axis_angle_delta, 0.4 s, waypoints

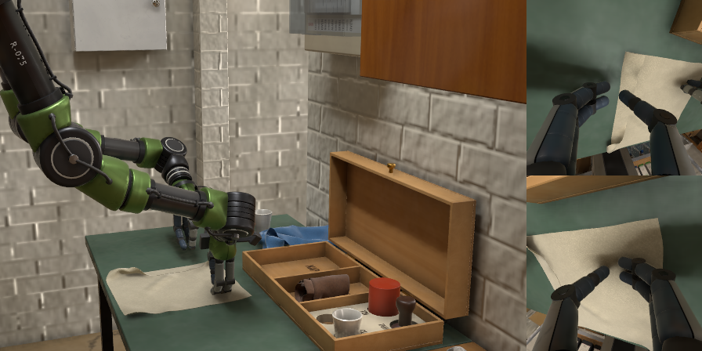R 519 -46 21, 0 31 -95, 0 -95 -31, 12, tips 0 -15 145, 12 14 147, -12 14 147. L 514 163 48, 3 -31 -95, 9 -95 31, 12, tips 0 15 146, 12 -14 147, -12 -14 146. Base. Camera 109 -1396 586, 35 91 -23, 93 -36 0

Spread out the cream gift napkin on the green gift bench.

right position: -0.1 0.0 0.2; rotation: 0.14 0.87 0.47 0.1; gripper: 1.8; thumb: 0.0 -0.4 0.0; index: 0.0 0.8 0.0; middle: 0.0 0.8 0.1
left position: 0.1 0.0 0.3; rotation: 0.94 0.19 -0.27 0.2; gripper: 1.5; thumb: 0.0 0.4 -0.1; index: 0.0 -0.4 0.0; middle: 0.0 -0.4 0.0
base: 0.0 0.0 0.0
